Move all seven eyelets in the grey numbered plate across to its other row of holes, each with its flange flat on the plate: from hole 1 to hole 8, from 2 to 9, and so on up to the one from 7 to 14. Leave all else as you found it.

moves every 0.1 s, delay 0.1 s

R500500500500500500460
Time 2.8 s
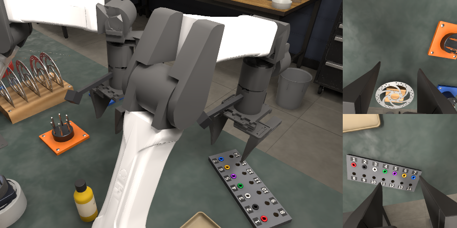C536 R530607364499600500428499569075 L462604383499600499428500570075

R503499496500510499460
R508497490501526497462
R514497483502545496500
R520497475502563496500
R523497474503569495500
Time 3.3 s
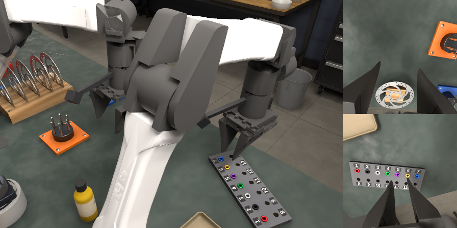C536 R533608360499600500449499586028 L462604383499600499428500570075

R523498478503567494500
R521502483503560494500
R520505486503555495500
R523509482503558495500
R527514474504567494500
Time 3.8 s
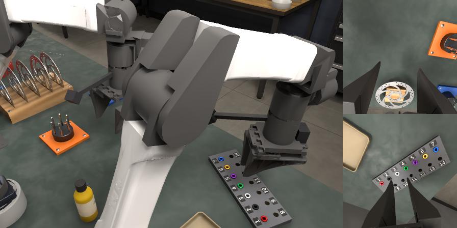C536 R540610351502600501516499599028 L462604383499600499428500570075

R530518466504574494500
R531520462504575494500
R528518465503568494500
R524514471502557495500
R517507480501540495500
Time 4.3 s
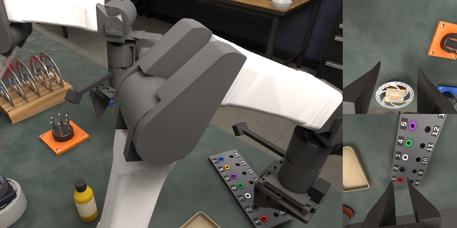C536 R546618337503600500581498559028 L462604383499600499428500570075

R510501488501522496500
R506497494501509496500
R503496497
hold
hold
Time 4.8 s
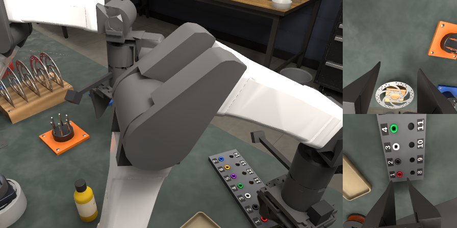C536 R548619334504600500589497544028 L462604383499600499428500570075

R500512500499500500500
R500525502498500501500
R499530503
R499530502
R499526501
R500519501499500499500
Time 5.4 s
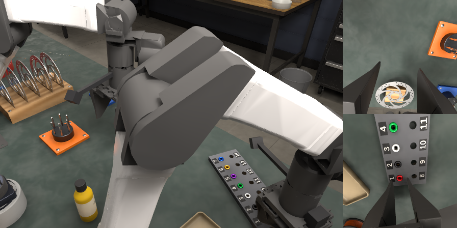C536 R547626334502600499589499545028 L462604383499600499428500570075

R500514500499500499500
R499513500
hold
hold
R499513500498500500472
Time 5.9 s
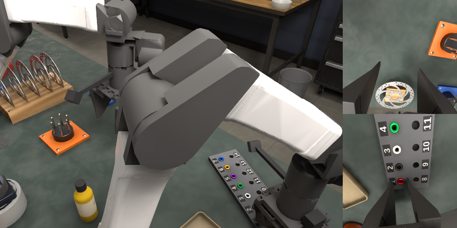C536 R547626334503600499589498545028 L462604383499600499428500570075

hold
hold
hold
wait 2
R497513499
hold
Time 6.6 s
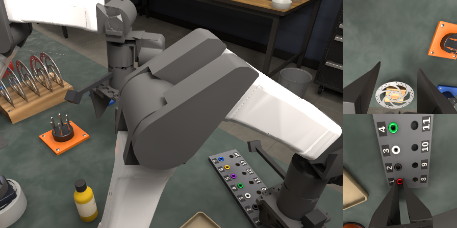C536 R548626335504600499589497545012 L462604383499600499428500570075

R497506499499500502500
R498493499499500503500
R499487499498499503500
R501487500496498503500
R509490502496498501500
R522497506499499498500
R527502508502500497500
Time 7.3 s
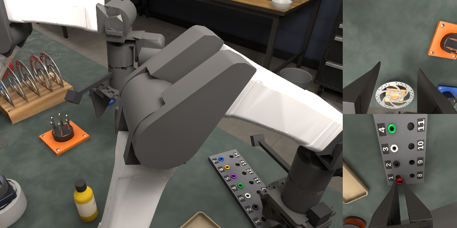C536 R550622335504600498589497546012 L462604383499600499428500570075

R527505507503501497500
R521504506503501497500
hold
R510501503
hold
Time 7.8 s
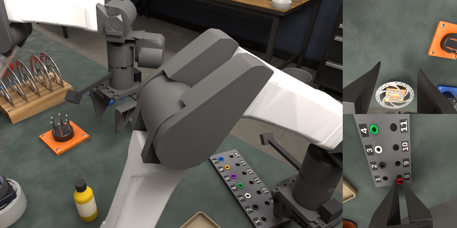C536 R555623337506600499589495545012 L462604383499600499428500570075

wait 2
R502502503502498501500
R499502503502496501500
R498503503502496502500
R498505502501497502500
R498509502501498503500
R497513501500499504500
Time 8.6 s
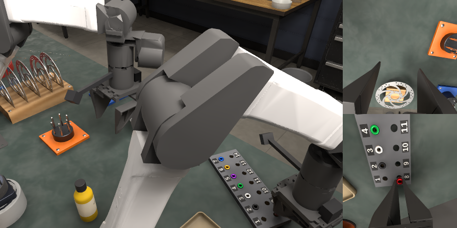C536 R555623337506600500588495547012 L462604383499600499428500570075

R497517501500499506500
R497520501500499506500
hold
R498512501
hold
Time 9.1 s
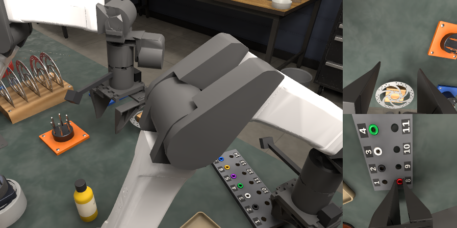C536 R555626337503600500588498547012 L462604383499600499428500570075

hold
R498510501500499503515
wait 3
R501503501500499500500
R501490500501500497500
R498484501501500496500
R491485503500499497500
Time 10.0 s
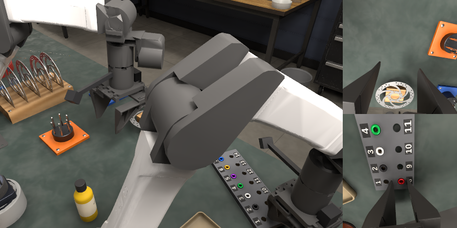C536 R554626337502600500588498547027 L462604383499600499428500570075

R481487507499497498500
R469492512498495500500
R467499515497493500500
R476504514499494498500
R489506509500497496500
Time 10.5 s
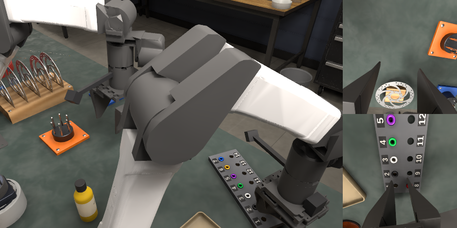C536 R545624341502600499584499554027 L462604383499600499428500570075

R500506504501500494500
R505505502
R505501500500501495500
R504500500
hold
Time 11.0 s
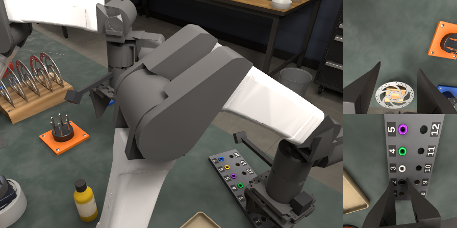C536 R544626342504600500584497555027 L462604383499600499428500570075

hold
R503500500500501497472
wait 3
R500496500500500499500
R499488501500500502500
R499486502499499503500
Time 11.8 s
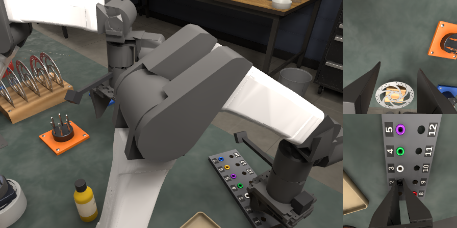C536 R544626342505600500584496554012 L462604383499600499428500570075

R502487500496498502500
R509492502496498500500
R520497506499500498500
R525502508502501498500
R526504508503501498500
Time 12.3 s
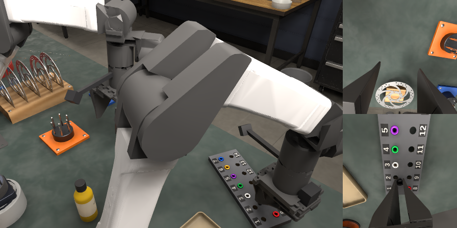C536 R548622344505600499584496555012 L462604383499600499428500570075

R521503506
hold
R510501503502501499500
hold
hold
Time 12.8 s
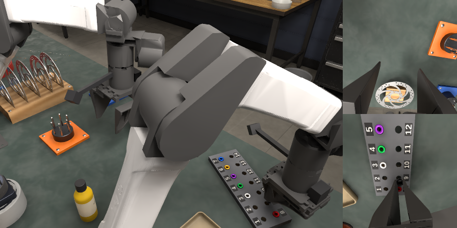C536 R552622345507600500584494554012 L462604383499600499428500570075

hold
R501502502501497501500
R498502502501495501500
R497503502501495502500
R497506502501496503500
R496510501500497504500
R496514501500498505500
R496518501499499506500
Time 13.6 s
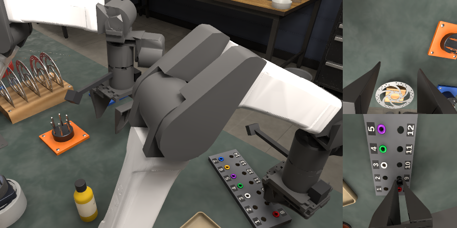C536 R552623345506600501582495556012 L462604383499600499428500570075

R496519501499499506500
R497517500
hold
hold
R497509500500499503516
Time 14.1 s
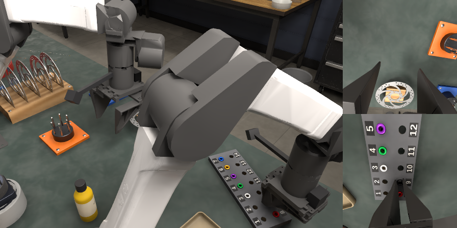C536 R552626345503600500583498556012 L462604383499600499428500570075

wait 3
R501503502501499500500
R501490501501500497500
R498484503502500496500
R492484506501499497500
R483486509501498498500
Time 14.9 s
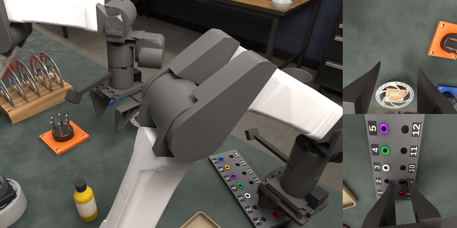C536 R551625345502600500582498557028 L462604383499600499428500570075

R472491512499496499500
R469499513498496500500
R477504512499496498500
R491505508500498495500
R501506504
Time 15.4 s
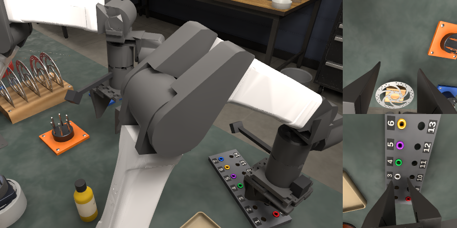C536 R542624349502600499579499562028 L462604383499600499428500570075

R505504502
R505501501501501495500
R503499500
hold
hold
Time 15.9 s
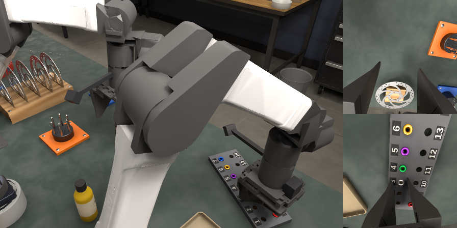C536 R542626349504600500578497562028 L462604383499600499428500570075

R503499500500501497472
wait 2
R502499500
R501495500500501499500
R499489499499500502500
R500486499497499503500
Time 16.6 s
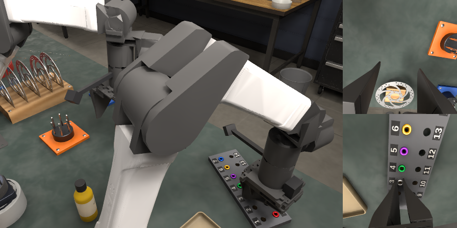C536 R542626349505600500578496562013 L462604383499600499428500570075

R502487500495498502500
R509492502496499500500
R520499506500500498500
R524504508502502498500
R525505508503502498500
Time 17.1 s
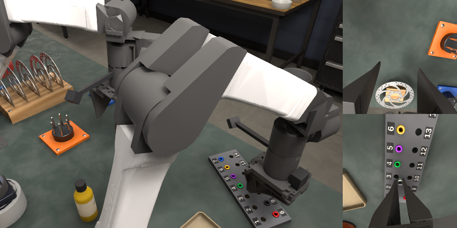C536 R545622351505600499578496562013 L462604383499600499428500570075

R521503507504502498500
hold
hold
hold
hold
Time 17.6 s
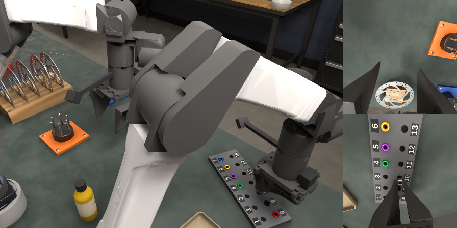C536 R549622352507600501579494561013 L462604383499600499428500570075

R505502504501500500500
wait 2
R502495501498499497500
R500490499495498494500
R500494499492497494500
R501499499491497495500
R501500501
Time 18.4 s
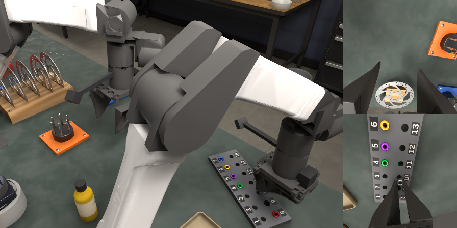C536 R549623352509599497577495563013 L462604383499600499428500570075

hold
R504499501
hold
R503498502499500499500
hold
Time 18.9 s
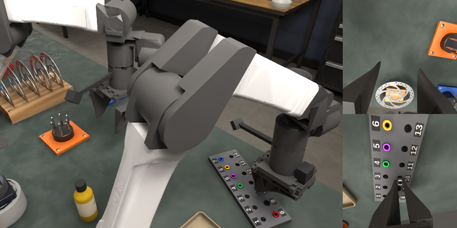C536 R549623352511599494577495564013 L462604383499600499428500570075

hold
R502499501
hold
R500500502500501501500
R499502503502501502500
R498503503
R498505503501501503500
R497508503500501503500
R497512502499501504500
R497517501499501505500
R497520501498501506500
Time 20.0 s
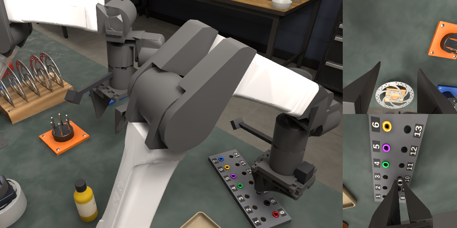C536 R549624352510599494577496564013 L462604383499600499428500570075

hold
R497514501
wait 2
R497512500502502505500
R498512499504503505500
R498513498
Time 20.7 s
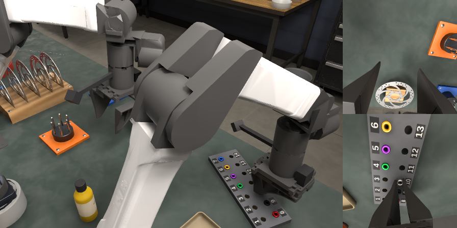C536 R549625352508599494577498564013 L462604383499600499428500570075

R498514499
R498514499
R497513499500501503500
R497512498
hold
hold
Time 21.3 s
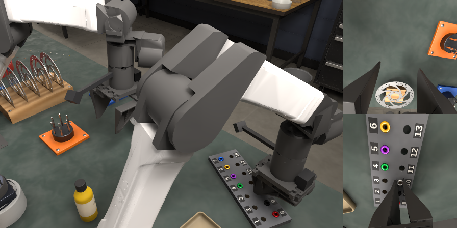C536 R549626352506600497578497562013 L462604383499600499428500570075

R497512498499500503515
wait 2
R500512500
R500504500500500500500
R501490500501500497500
R497483502502499497500
R490483505503498498500
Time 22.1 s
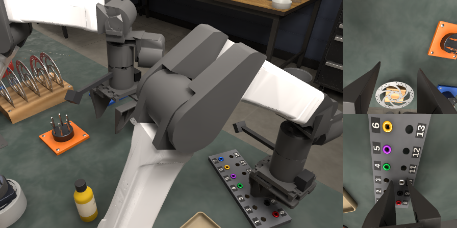C536 R548626352505600496578498562028 L462604383499600499428500570075

R480485510504495500500
R467490515504492503500
R464498517504490504500
R473503516504492502500
R486505512504494499500
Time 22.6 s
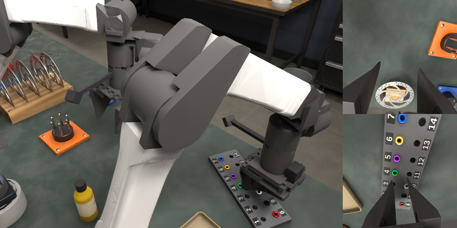C536 R540624356504600499574498568028 L462604383499600499428500570075

R497505508505497497500
R502503506
R501500504504498497500
hold
hold
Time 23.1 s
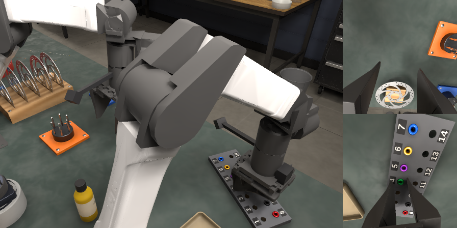C536 R539626356504600501572496569028 L462604383499600499428500570075

R499499503502499499472
hold
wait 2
R499495501501500500500
R499488499499500502500
R500486498497500502500
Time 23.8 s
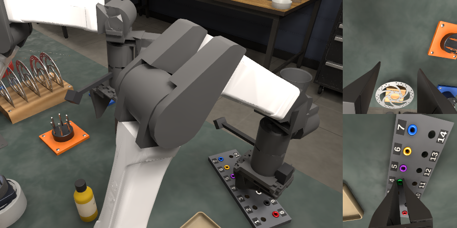C536 R539626357504600501572496569013 L462604383499600499428500570075

R502487498495499501500
R509491501496499500500
R520497506499501498500
R525502509502502498500
R526505509503503498500
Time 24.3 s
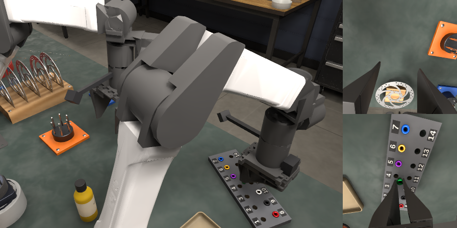C536 R543622358506600500572496569013 L462604383499600499428500570075

R521505506
R515503504
hold
R507501503502501500500
hold
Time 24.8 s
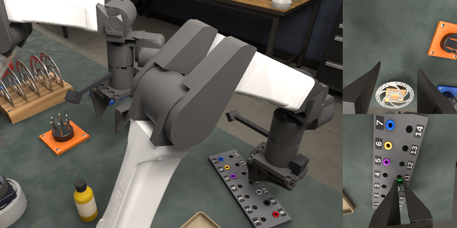C536 R547622359507600501574494567013 L462604383499600499428500570075

hold
R502501504502502501500
R499502504501502502500
R498503504
R498506503500502503500
R497510502500501504500
R496515501499501505500
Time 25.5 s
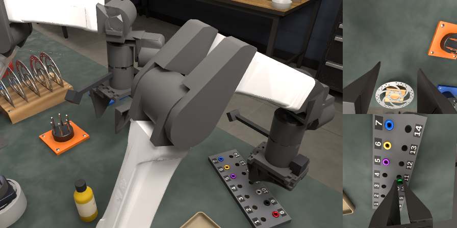C536 R547623359507600501574494567013 L462604383499600499428500570075

R496519501498501506500
R497520501498501506500
R497519500
hold
hold
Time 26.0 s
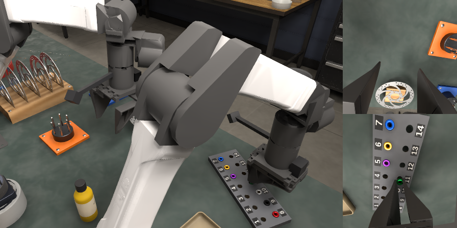C536 R546624359505600500574496567013 L462604383499600499428500570075

R501502499500501499500
R504488499500500495500
R503485501502500495500
R502485503503500496500
R501491503503500498500
R499498502502500500500
R499502502501500501500
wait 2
R498502502501499501500
R497502502501498502500
R497504502
R497506502501498503500
R496510501500498504500
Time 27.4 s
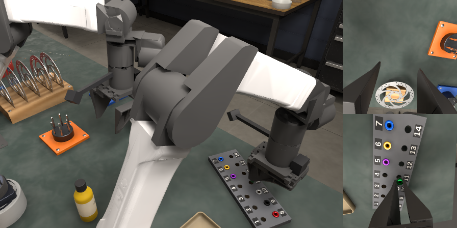C536 R547622359506600502574495567013 L462604383499600499428500570075

R496515500499498505500
R495520500498498506500
R495521499498499507500
R496518500498499505500
R497513500
hold
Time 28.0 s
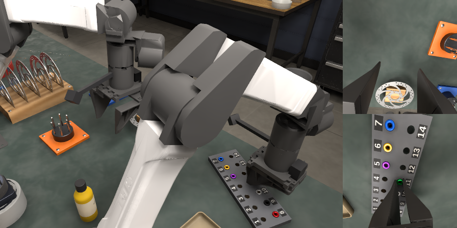C536 R546626359502600500574498568013 L462604383499600499428500570075

hold
R497510500499499503515
hold
hold
hold
R500505501500499501500
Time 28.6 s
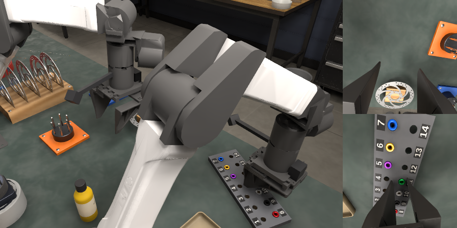C536 R545626359501600499574500568028 L462604383499600499428500570075

R501492501502500498500
R499484502502499497500
R492483504502497497500
R485485508502495497500
R476488514501493496500
R472495516500491496500
R477501515500493496500
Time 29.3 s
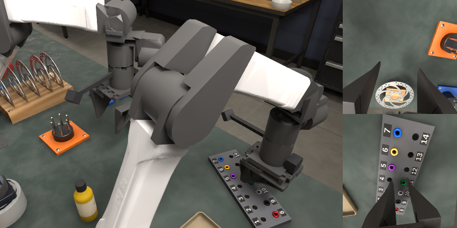C536 R540623362503600501569497572028 L462604383499600499428500570075

R488505511501496495500
R499506506502499495500
R503505503
R503501501
hold
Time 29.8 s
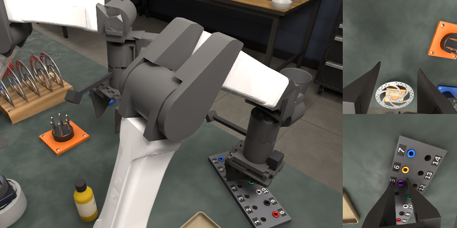C536 R536626364504600501566497575028 L462604383499600499428500570075

R502499500501501497500
hold
hold
R503499500500501497472
hold
hold
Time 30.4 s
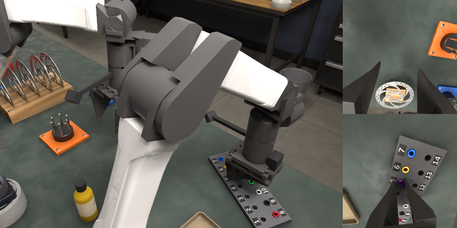C536 R536626364505600502566496575013 L462604383499600499428500570075

hold
R502496499500501499500
R500490499499500501500
R499486498498500502500
R501486499496499501500
R507490502496499500500
R517496507499501498500
R524501510502502498500
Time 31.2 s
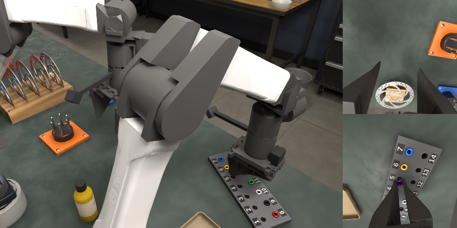C536 R537622365505600501566496575012 L462604383499600499428500570075

R525505509503503498500
R522505507503503499500
R517504504
hold
hold
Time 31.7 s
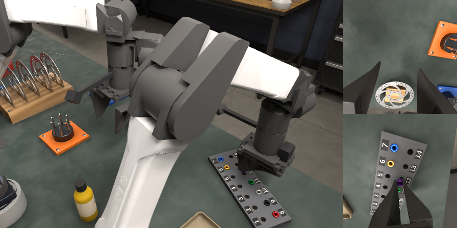C536 R543622366507600502568494573012 L462604383499600499428500570075

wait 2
R502502504502502501500
R499502503502503502500
R498503503501503502500
R498506502500502503500
R497510501499502504500
R496515500498501505500
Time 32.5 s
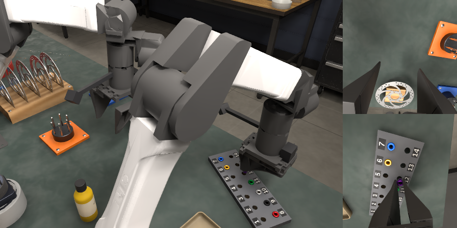C536 R543622367507600503569494572012 L462604383499600499428500570075

R496520499498501506500
R496521499498501506500
R497518499
R498514500
hold
